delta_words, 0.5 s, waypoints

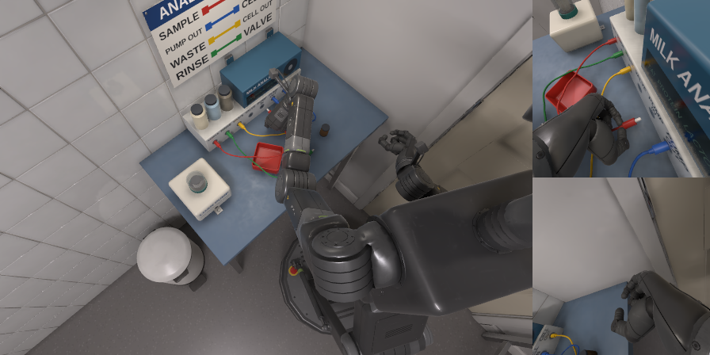R 389 828 489, -52 40 75, 85 18 50, 10, tips 17 30 106, 17 65 108, 7 44 74, -10 41 65, -22 39 59. L 40 931 613, 2 88 48, 65 -37 66, 0, tips 17 -36 106, 19 -53 108, 7 -45 63, -10 -43 56, -22 -42 51. Base. Camera 958, 1 93 38, 100 -1 0

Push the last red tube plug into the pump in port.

R right 0 tipaway 0 open 1i500501500m500500500r500500500l500500500 L left 17 down 6 away 15 tipnear 3 ccw 2t501495497i501505497m500500500r500500501l500500500 B500500500
